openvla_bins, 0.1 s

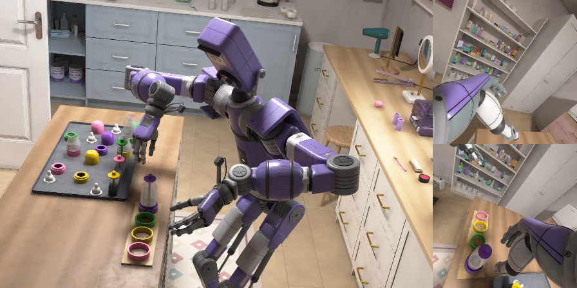R -237 41 1939, -10 89 45, -45 36 -82, 43, tips 15 17 125, 24 75 126, 6 75 126, -10 40 63. L -113 200 1548, -94 32 9, -8 -47 88, 80, tips 15 1 124, 24 -94 126, 6 -94 125, -10 -40 66. Base. Camera 1155, 10 -88 -46

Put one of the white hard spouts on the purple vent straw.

118 119 140 127 138 133 122 128 128 128 128 128 128 128 128 128 128 128 128 128 128 128 128 128 128 213 128 128 128 128 128 128 128 128 128 128 128 128 128 128 128
